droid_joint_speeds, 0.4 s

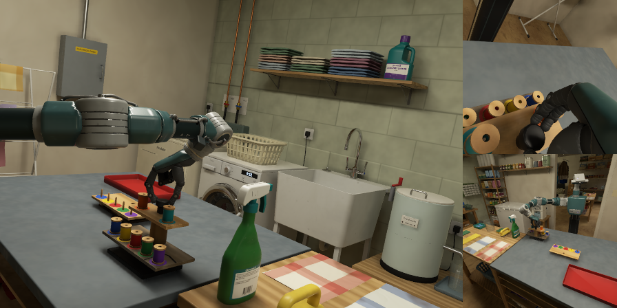R joints 102 42 -106 51 134 -107 -116, 568 -287 165, 0 -1 -100, -63 78 0, 30, tips 15 26 124, 24 71 125, 6 71 126, -10 43 56, -22 42 51. Torso joints 677. Base. Camera -45 -1072 454, 72 67 -15, 69 -71 15

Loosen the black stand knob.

[0.26, 0.70, -0.12, 1.02, -0.13, 1.38, 1.90, 0.63, 0.000, -0.009, 0.000, 0.000, 0.003, 0.000, 0.000, 0.000, 0.000, 0.001, -0.003, 0.005, -0.001, 0.000, 0.003, -0.002, 0.000, 0.000, 0.000]
